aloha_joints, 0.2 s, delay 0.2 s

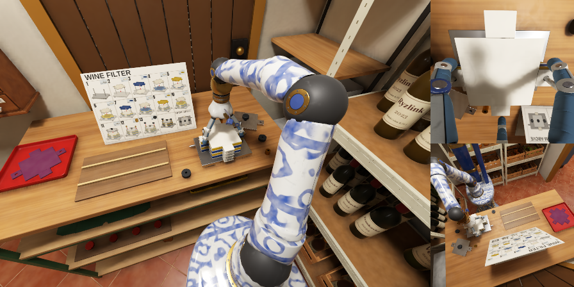R joints 43 28 52 92 -22 72 -49, 516 -32 93, -2 2 -100, 47 89 1, 142, tips 0 -89 143, 77 44 143, -77 44 143. Torso joints 420. Base. Camera 16 129 593, 65 -18 -74, -27 -96 0
[0.747, 0.490, 0.916, 1.611, -0.380, 1.260, -0.850, 1.00, 0.000, -0.089, 0.143, 0.077, 0.044, 0.143, -0.077, 0.044, 0.143, 0.420, 0.000, 0.000, 0.000]

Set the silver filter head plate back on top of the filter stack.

[0.758, 0.457, 0.952, 1.499, -0.352, 1.396, -0.874, 1.00, 0.000, -0.089, 0.143, 0.077, 0.045, 0.143, -0.077, 0.044, 0.142, 0.420, 0.000, 0.000, 0.000]
